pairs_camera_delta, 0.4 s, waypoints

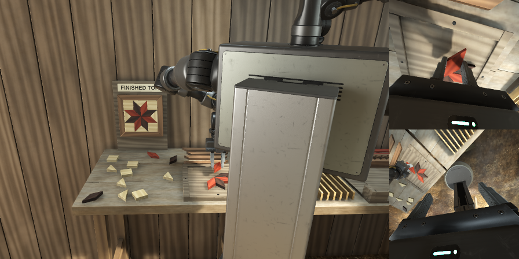R 364 -129 939, -2 94 35, 89 18 -43, 110. L 102 157 1268, -2 93 35, 100 0 6, 34. Base. Camera 654, 2 -94 -35

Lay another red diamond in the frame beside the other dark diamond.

R: position x=+1 y=+0 z=+0 | L: position x=-1 y=+5 z=+2 grip=-33 | base forward=+0 left=+0 turn_left=+0.0
